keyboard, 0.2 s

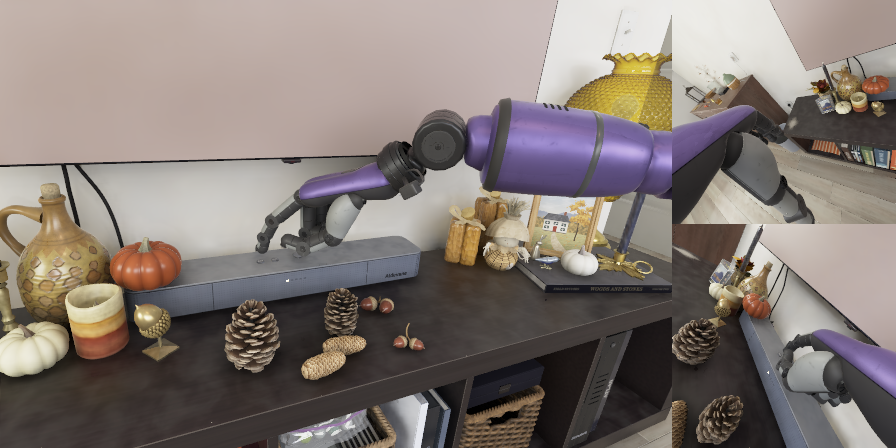R -23 346 693, -17 98 8, -89 -19 41, 0, tips 58 137 165, 51 194 210, 9 71 112, -17 66 103, -38 66 95. L -260 20 49, 0 100 0, 92 0 -38, 168, tips 26 19 216, 37 -182 218, 7 -183 219, -22 -184 213, -49 -181 180. Camera 424, 2 35 94, 100 -5 0

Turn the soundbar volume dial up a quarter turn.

R> d25 r5 w6 e1 index 0 -1 1
